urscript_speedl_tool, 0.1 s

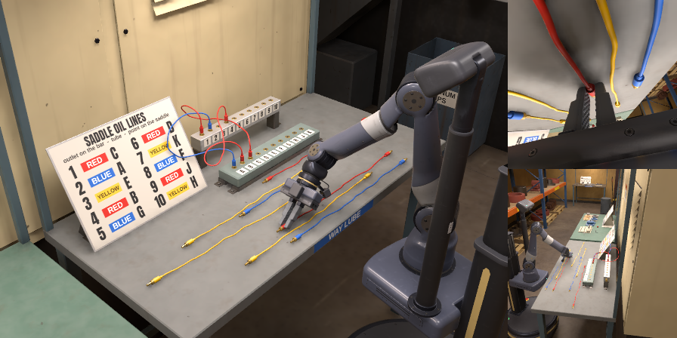R 89 1061 1362, -49 70 -52, 73 0 -68, 10. Base. Camera 1937, 0 54 84, 100 0 0

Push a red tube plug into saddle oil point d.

speedl(in_tool([-0.028, -0.005, -0.028, 0.00, 0.00, 0.00]), a=5)
rq_move(254)
set_base([0.000, 0.000, 0.00])
